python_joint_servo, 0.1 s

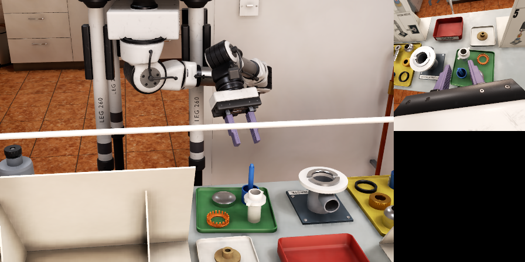R joints -111 79 64 142 110 82 -45, 589 260 167, 68 24 -69, 33 -94 0, 40. Torso joints 599. Camera 1633 124 663, -91 2 -41, 2 100 0
arm.servo_j([-1.943, 1.377, 1.122, 2.472, 1.925, 1.433, -0.780])
arm.gripper.move(0.040)
torso.move(0.599)

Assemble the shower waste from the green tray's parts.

arm.servo_j([-1.941, 1.371, 1.148, 2.481, 1.973, 1.440, -0.824])
